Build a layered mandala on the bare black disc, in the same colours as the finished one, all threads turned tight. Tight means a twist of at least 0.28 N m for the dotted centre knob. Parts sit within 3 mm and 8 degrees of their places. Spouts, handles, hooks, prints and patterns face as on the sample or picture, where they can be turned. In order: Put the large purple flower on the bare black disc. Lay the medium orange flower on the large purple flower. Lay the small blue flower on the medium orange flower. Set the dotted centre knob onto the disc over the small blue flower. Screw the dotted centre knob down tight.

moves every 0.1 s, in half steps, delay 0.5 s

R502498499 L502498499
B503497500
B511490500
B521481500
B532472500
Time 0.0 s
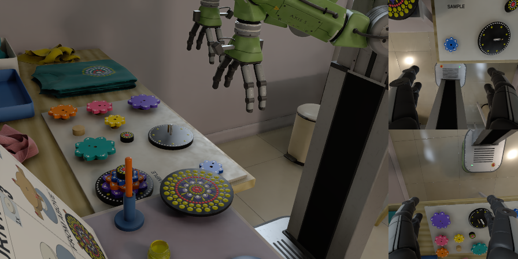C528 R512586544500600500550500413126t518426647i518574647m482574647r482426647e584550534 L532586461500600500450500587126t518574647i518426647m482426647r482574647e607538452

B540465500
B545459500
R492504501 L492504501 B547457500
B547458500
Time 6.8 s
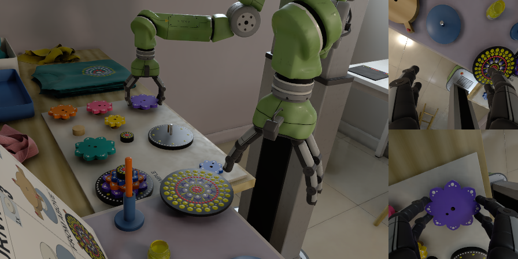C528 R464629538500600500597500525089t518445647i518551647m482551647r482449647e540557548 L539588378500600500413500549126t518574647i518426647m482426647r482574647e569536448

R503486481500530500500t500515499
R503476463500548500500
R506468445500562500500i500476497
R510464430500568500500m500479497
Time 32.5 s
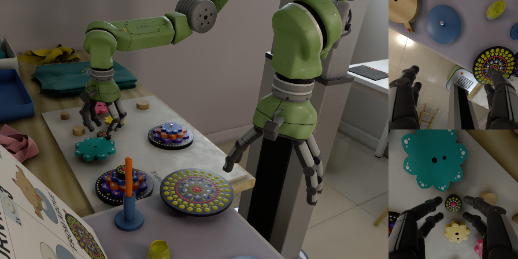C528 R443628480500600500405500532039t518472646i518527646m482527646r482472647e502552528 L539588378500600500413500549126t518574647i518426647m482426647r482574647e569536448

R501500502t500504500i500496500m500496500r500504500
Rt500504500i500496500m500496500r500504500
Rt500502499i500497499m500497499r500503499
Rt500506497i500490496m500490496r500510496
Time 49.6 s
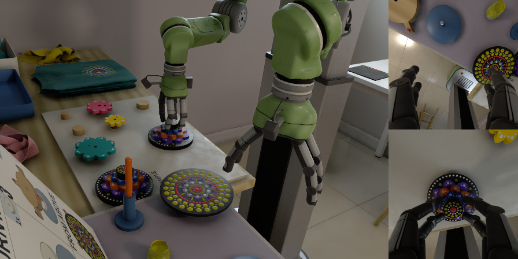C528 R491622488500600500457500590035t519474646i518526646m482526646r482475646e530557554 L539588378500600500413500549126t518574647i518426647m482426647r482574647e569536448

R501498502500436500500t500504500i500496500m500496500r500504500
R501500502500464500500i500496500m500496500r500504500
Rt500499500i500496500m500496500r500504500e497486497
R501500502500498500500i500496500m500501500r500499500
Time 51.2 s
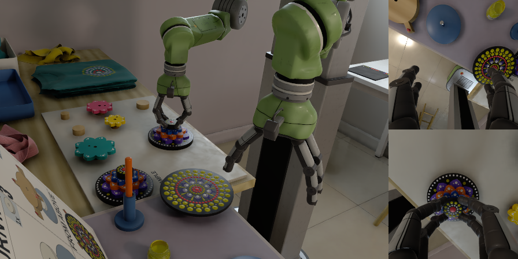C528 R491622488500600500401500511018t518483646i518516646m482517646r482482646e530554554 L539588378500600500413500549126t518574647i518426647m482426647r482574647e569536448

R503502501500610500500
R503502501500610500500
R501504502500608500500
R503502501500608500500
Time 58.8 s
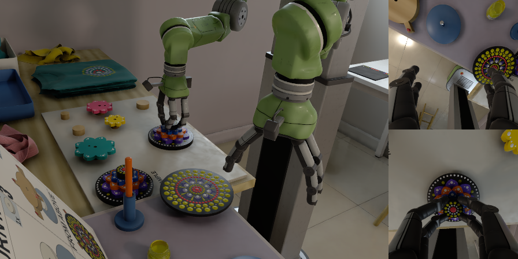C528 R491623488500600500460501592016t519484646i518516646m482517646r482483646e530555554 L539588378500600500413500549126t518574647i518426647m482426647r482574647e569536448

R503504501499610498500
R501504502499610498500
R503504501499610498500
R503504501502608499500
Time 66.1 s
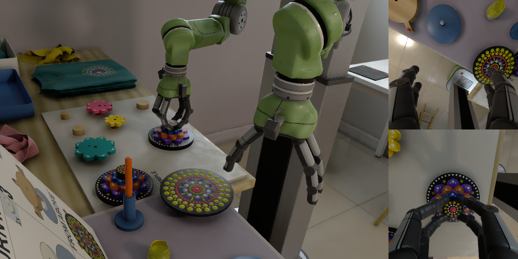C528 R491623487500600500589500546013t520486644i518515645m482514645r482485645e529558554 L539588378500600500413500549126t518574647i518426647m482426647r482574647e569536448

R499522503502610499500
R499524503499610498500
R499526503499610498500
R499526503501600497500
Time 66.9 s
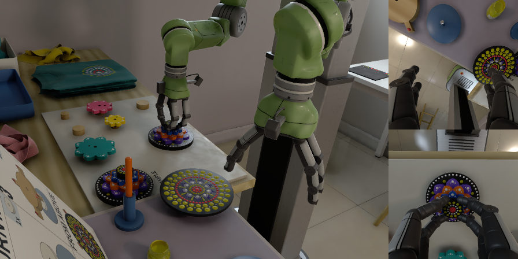C528 R491623487500600499548499412012t520486643i518514645m482514645r482484645e529560554 L539588378500600500413500549126t518574647i518426647m482426647r482574647e569536448

R500528504503550497500
R500528504501540497500
R500528504501530497500
R500528504501520497500
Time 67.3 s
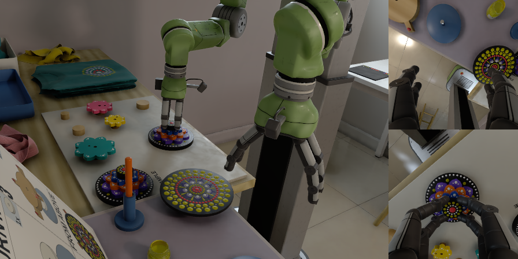C528 R491624487499600499492499400012t520486643i518514644m482514645r482484645e529561554 L539588378500600500413500549126t518574647i518426647m482426647r482574647e569536448

hold
hold
R501520502501494497500t499521490i500468482m500468482r500534482
R502512499501482497500t499507498i500488496m500488496r500513496
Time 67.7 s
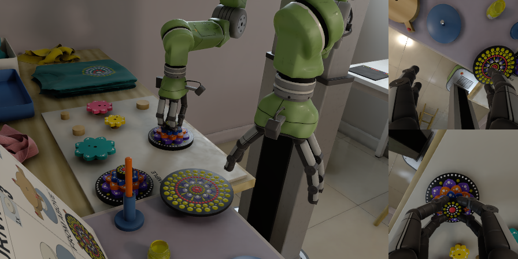C528 R491624487499600499464499407012t520486644i518514644m482514644r482484645e529561554 L539588378500600500413500549126t518574647i518426647m482426647r482574647e569536448

R502506499501486497500t500499500i500500501m500501500r500501500
R502504499t499498500i500501500r500501500
R502502499500500500500t499498500i500501500m500502500r500500499
R503500501t499498500i500502499m500502500r500500499
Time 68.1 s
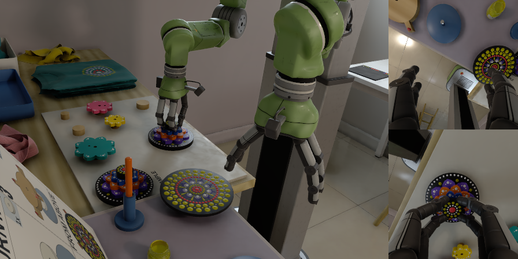C528 R491624487499600499463499407012t520486644i518514644m482514644r482484645e529561554 L539587378500600500413500549126t518574647i518426647m482426647r482574647e569536448

R503500501t499494501i500508500m500508501r500496500
R503498501t499485502i500516501m500517501r500488501
R501484502t498476502i500521501m500522501r500479501
R501468502t498479501i500519501m500520500r500478500
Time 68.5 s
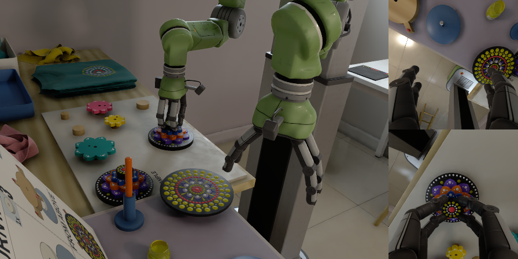C528 R491623487500600500471500404017t521483644i518516645m482516645r482480646e529561553 L539588378500600500413500549126t518574647i518426647m482426647r482574647e569536448

R501446502t499490500m500512500r500487500
R501430502r500496500
R501418502
R501420502
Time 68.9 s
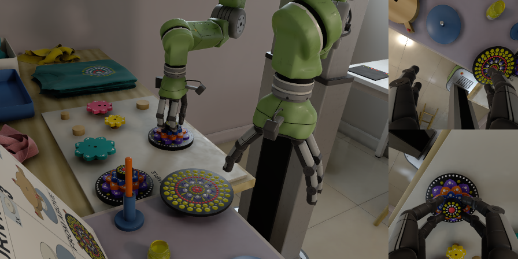C528 R491623487500600500471500404039t520472646i518527646m482527646r482472646e529561553 L539588378500600500413500549126t518574647i518426647m482426647r482574647e569536448

R501438502i500501500
R501456502
R501478502
hold
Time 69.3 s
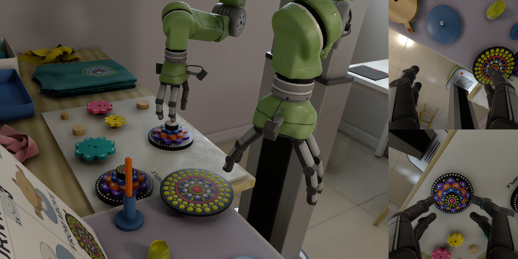C528 R491611486500600499471499404069t519457646i518542646m482542646r482457646e529560553 L539588378500600500413500549126t518574647i518426647m482426647r482574647e569536448

hold
hold
R503500501
hold
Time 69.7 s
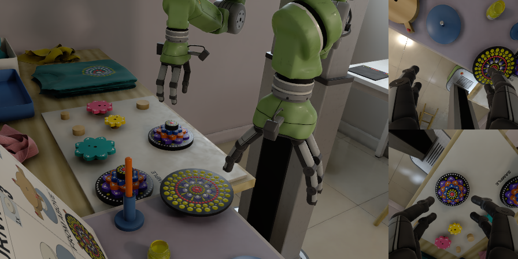C528 R491599487500600499471499404070t519457646i518543646m482542646r482457646e528557551 L539588378500600500413500549126t518574647i518426647m482426647r482574647e569536448

hold
hold
hold
hold
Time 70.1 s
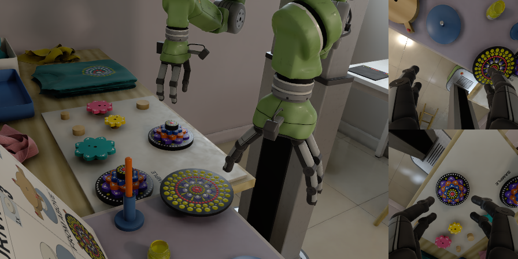C528 R491598487500600500471500404070t519457646i518543646m482542646r482457646e528556551 L539588378500600500413500549126t518574647i518426647m482426647r482574647e569536448

hold
hold
hold
hold
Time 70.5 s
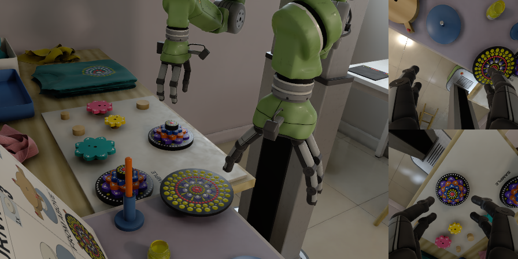C528 R491598486500600500471500404070t519457646i518543646m482542646r482457646e528556551 L539588378500600500413500549126t518574647i518426647m482426647r482574647e569536448

done
